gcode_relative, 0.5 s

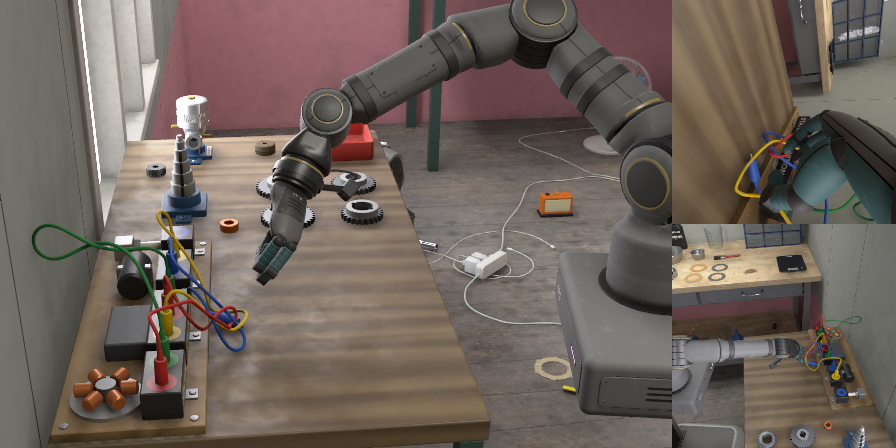R 570 100 65, 53 8 -84, -14 99 0, 14, tips 14 21 91, 14 57 92, 5 37 62. Camera 371 1163 645, 9 -90 -43, -100 -9 0

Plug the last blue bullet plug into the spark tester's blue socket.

G91 G1 X27.3 Y16.7 Z-37.4 A-0.9 B6.6 C-13.1 S13.8
